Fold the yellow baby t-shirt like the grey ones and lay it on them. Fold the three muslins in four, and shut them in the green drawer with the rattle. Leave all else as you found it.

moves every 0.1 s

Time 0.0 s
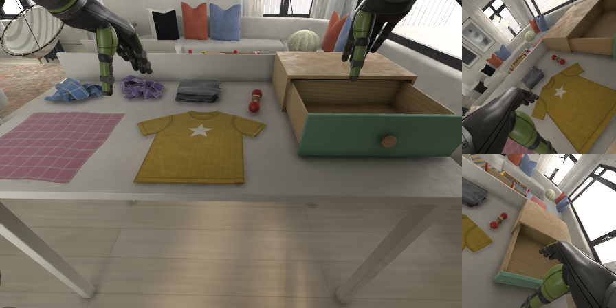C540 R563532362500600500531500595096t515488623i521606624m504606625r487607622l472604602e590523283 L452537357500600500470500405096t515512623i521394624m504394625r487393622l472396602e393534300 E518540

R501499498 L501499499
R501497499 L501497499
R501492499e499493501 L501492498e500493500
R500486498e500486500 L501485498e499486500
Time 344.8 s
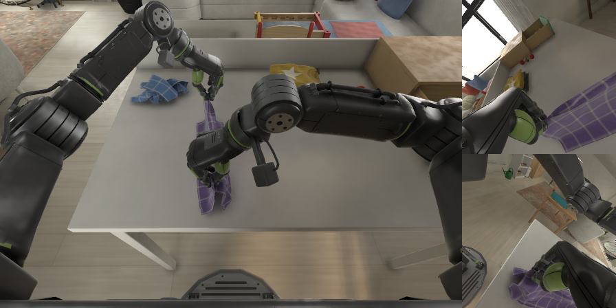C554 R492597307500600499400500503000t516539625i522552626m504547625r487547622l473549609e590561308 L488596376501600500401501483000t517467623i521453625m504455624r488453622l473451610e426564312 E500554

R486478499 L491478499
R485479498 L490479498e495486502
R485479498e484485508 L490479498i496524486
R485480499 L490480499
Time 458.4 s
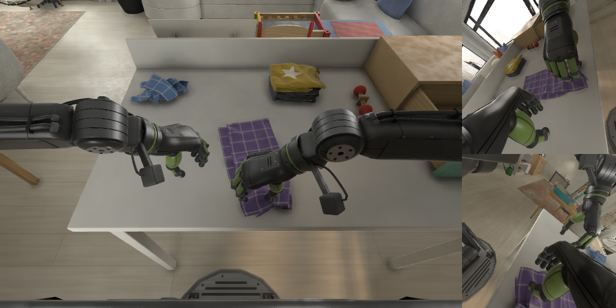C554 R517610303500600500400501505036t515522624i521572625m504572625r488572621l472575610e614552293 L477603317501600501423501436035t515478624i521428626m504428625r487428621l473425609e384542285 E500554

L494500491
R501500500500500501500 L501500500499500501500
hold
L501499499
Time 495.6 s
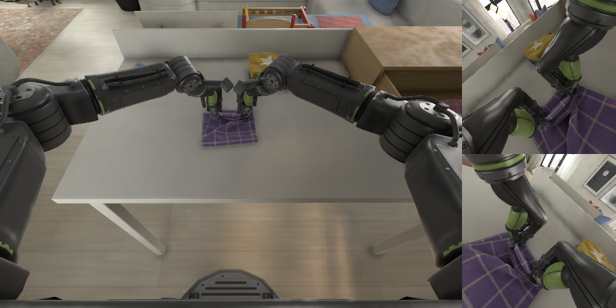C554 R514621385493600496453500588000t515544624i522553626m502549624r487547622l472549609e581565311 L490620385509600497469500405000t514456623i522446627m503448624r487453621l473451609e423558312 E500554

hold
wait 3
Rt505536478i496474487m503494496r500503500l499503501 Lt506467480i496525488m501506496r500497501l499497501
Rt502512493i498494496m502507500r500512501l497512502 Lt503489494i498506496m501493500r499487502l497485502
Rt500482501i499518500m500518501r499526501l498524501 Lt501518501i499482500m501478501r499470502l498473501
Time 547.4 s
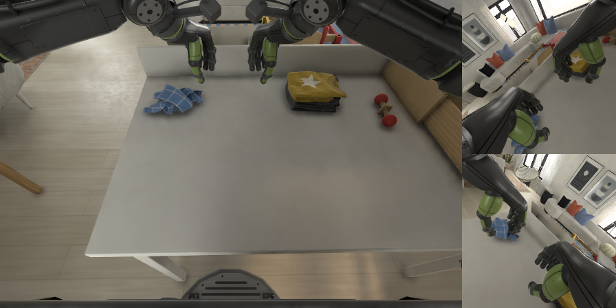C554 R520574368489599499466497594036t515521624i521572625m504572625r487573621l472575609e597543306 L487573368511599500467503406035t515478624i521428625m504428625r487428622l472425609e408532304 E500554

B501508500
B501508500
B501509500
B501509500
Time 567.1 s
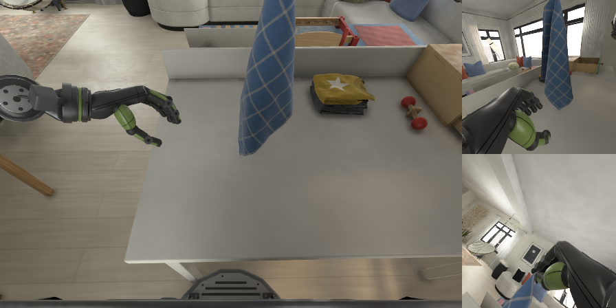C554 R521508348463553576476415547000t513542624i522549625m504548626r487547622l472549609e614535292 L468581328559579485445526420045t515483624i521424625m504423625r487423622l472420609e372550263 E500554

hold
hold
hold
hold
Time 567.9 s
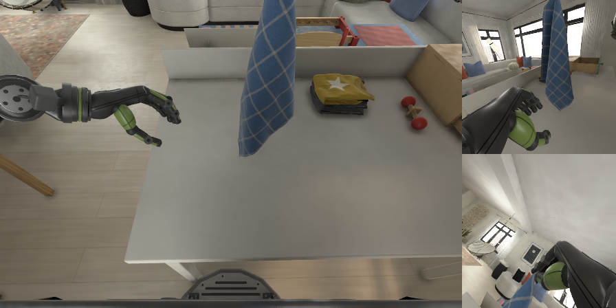C554 R521508348463553576476415547000t513542624i522549625m504548626r487547622l472549609e614535292 L468581328559579485445526420045t515483624i521424625m504423625r487423622l472420609e372550263 E500554

hold
hold
hold
hold
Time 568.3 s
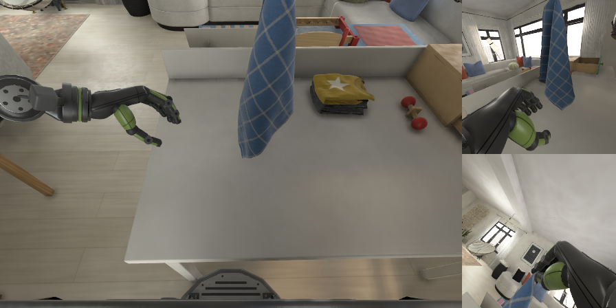C554 R521508348463553576476415547000t513542624i522549625m504548626r487547622l472549609e614535292 L468581328559579485445526420045t515483624i521424625m504423625r487423622l472420609e372550263 E500554

hold
hold
hold
hold
hold
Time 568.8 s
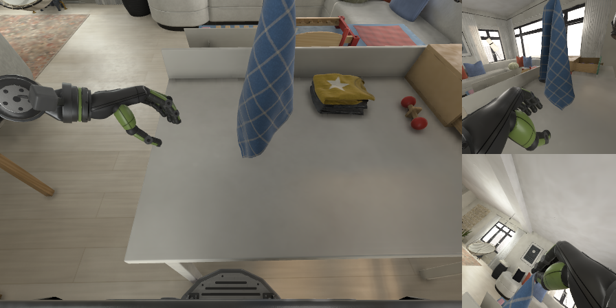C554 R521508348463553576476415547000t513542624i522549625m504548626r487547622l472549609e614535292 L468581328559579485445526420045t515483624i521424625m504423625r487423622l472420609e372550263 E500554

hold
hold
hold
hold
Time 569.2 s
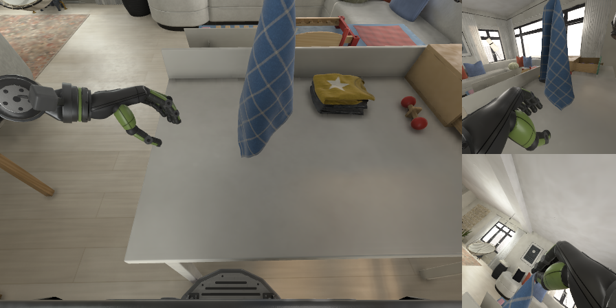C554 R521508348463553576476415547000t513542624i522549625m504548626r487547622l472549609e614535292 L468581328559579485445526420045t515483624i521424625m504423625r487423622l472420609e372550263 E500554

hold
hold
hold
hold
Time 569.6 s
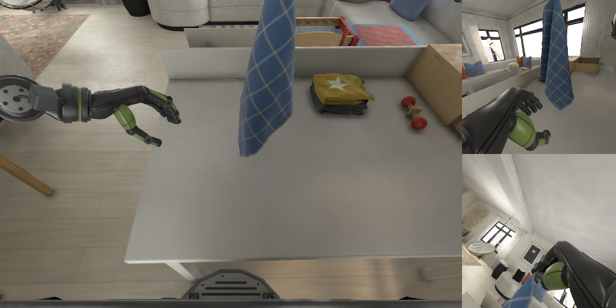C554 R521508348463553576476415547000t513542624i522549625m504548626r487547622l472549609e614535292 L468581328559579485445526420045t515483624i521424625m504423625r487423622l472420609e372550263 E500554

hold
hold
hold
R502499498500498500500
R502499497500496500500
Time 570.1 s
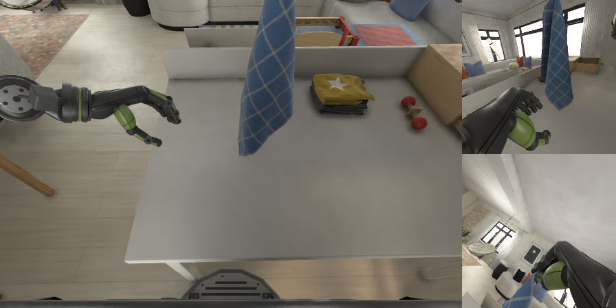C554 R521508348463553576476415547000t513542624i522549625m504548626r487547622l472549609e615535291 L468581328559579485445526420045t515483624i521424625m504423625r487423622l472420609e372550263 E500554

R503499496500493500500
R503499495499490499500
R504499495499489499500
R504499495499489500500
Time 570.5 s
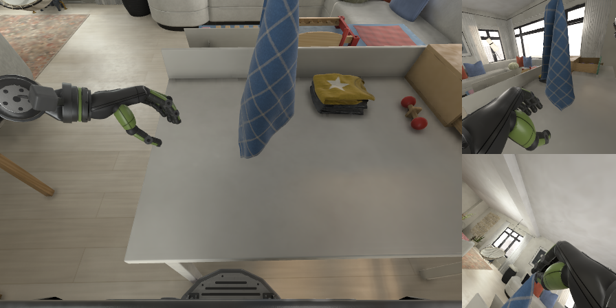C554 R521508347453554570469416545000t513542624i522548625m504548626r487547622l472549609e619537287 L468581328559579485445526420045t515483624i521424625m504423625r487423622l472420609e372550263 E500554

R504499495499489500500
R503499495500489499500
R503499495500489499500
R503499496499489500500
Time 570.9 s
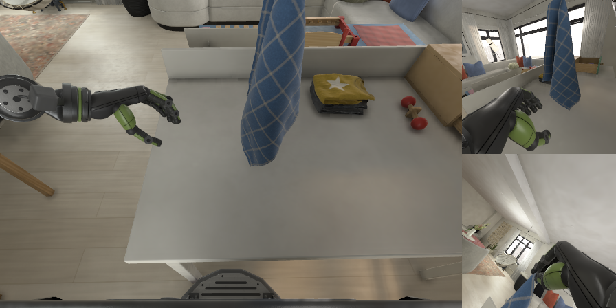C554 R522509345443555561461417539000t513542624i522548625m504548626r487547622l472549609e622538282 L468581328559579485445526420045t515483624i521424625m504423625r487423622l472420609e372550263 E500554

R503499495499489500500
R503499495499489499500
R503499495499489499500
R503499496499489500500
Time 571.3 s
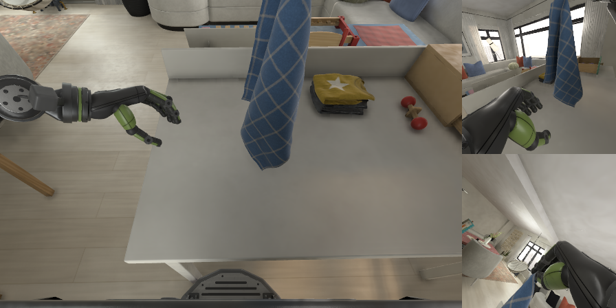C554 R523509343434557550455418534000t513542624i522548625m504549626r487547622l472549609e624538280 L468581328559579485445526420045t515483624i521424625m504423625r487423622l472420609e372550263 E500554

R502499496499489500500
R502500496500489499500
R502499495500489499500
R502499495500489499500
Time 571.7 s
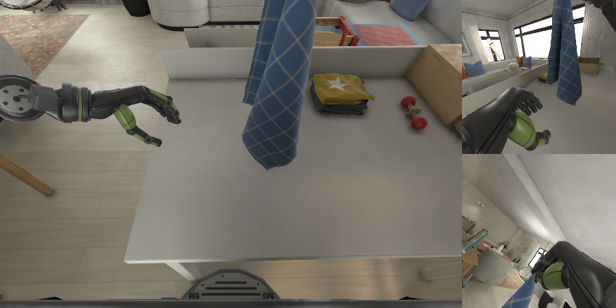C554 R524509341428557540450418528000t513542624i522548625m504549626r487547622l472549609e623543282 L468581328559579485445526420045t515483624i521424625m504423625r487423622l472420609e372550263 E500554

R502499495500489499500
R502499495500489499500e494508509
R502499495500489499500e493507509
R503499495500489499500e492506510
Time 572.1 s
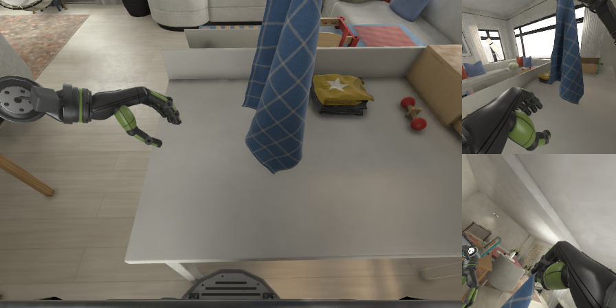C554 R524509339423558527445419519000t513543624i522548625m504549626r487547622l472549609e620547286 L468581328559579485445526420045t515483624i521424625m504423625r487423622l472420609e372551263 E500554

R502500495499489499500
R502498496500489499500
R502499496500489499500
R502499496499489499500
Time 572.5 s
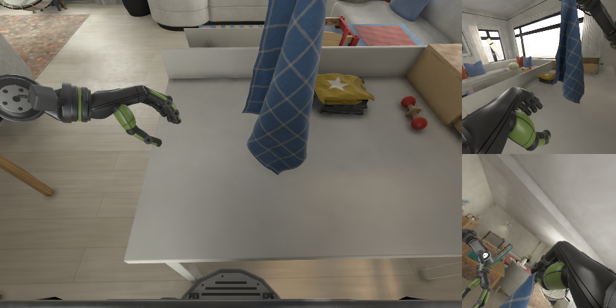C554 R525508337421560513441420509000t513543624i522547625m504550627r487547622l472549609e616549291 L468580328559579485445526420045t515483624i521424625m504423625r487423622l472420609e372550263 E500554

R502499496499490499500
R502499495500490499500
R502499495500489499500
R502499496500489499500
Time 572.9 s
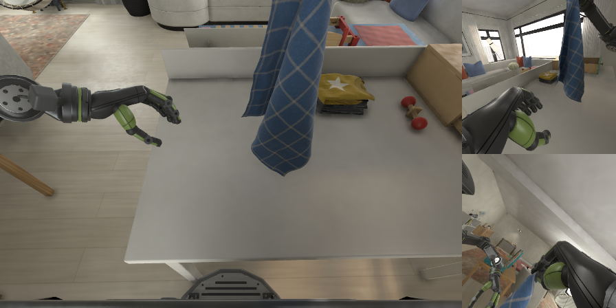C554 R526508335420561501439420501000t513543624i522547625m504550627r487547622l472549609e612550295 L468580328559579485445526420045t515483624i521424625m504423625r487423622l472420609e372550263 E500554

R501499497500491499500e487504511
R501499497500494499500
hold
R501500498500499500500
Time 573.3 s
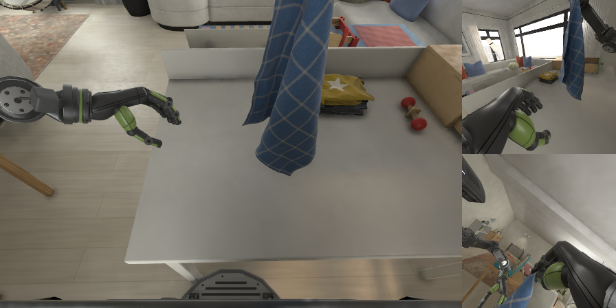C554 R526509334422562492439421494000t513543624i522547625m504550627r487547622l472549609e608551298 L468581328559579485445526420045t515483624i521424625m504423625r487423622l472420609e372550263 E500554

hold
hold
hold
R500499499
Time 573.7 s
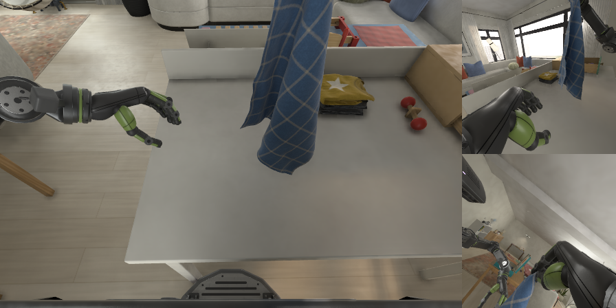C554 R527509334422561492439421494000t513543624i522547625m504550627r487547622l472549609e608551299 L468581328559579485445526420045t515483624i521424625m504423625r487423622l472420609e372550263 E500554

hold
hold
hold
hold
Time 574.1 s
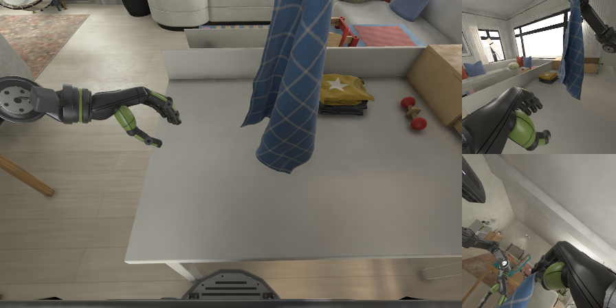C554 R526509334422561492439421494000t513543624i522547625m504550627r487547622l472549609e608551299 L468581328559579485445526420045t515483624i521424625m504423625r487423622l472420609e372550263 E500554

R500499499
hold
hold
hold
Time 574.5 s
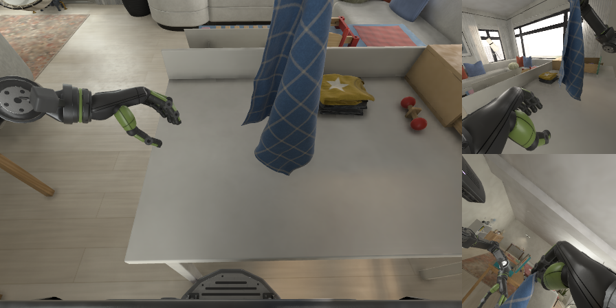C554 R526509334422562492439421494000t513543624i522547625m504550627r487547622l472549609e608551299 L468581328559579485445526420045t515483624i521424625m504423625r487423622l472420609e372550263 E500554

hold
hold
hold
hold
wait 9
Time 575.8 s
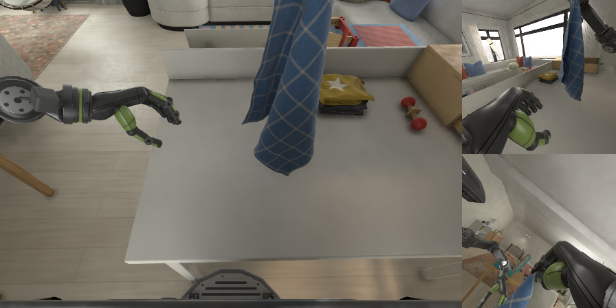C554 R526509334422561492439421494000t513543624i522547625m504550627r487547622l472549609e608551299 L468581328559579485445526420045t515483624i521424625m504423625r487423622l472420609e372550263 E500554

hold
hold
hold
hold
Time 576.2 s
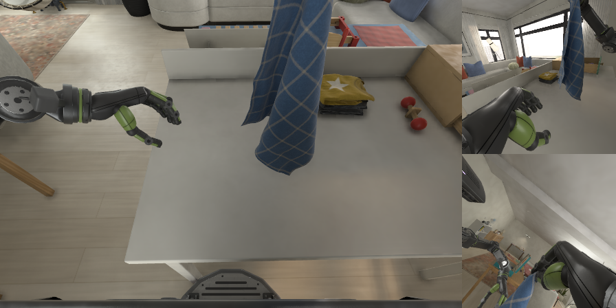C554 R526509334422561492439421494000t513543624i522547625m504550627r487547622l472549609e608551299 L468581328559579485445526420045t515483624i521424625m504423625r487423622l472420609e372550263 E500554

hold
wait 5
L503498499499498499500t500499500r500502500l500503500
L506496500497496497500t501492499i500503500m500502500
L510494501495493495500t500498500i500502500m500503500
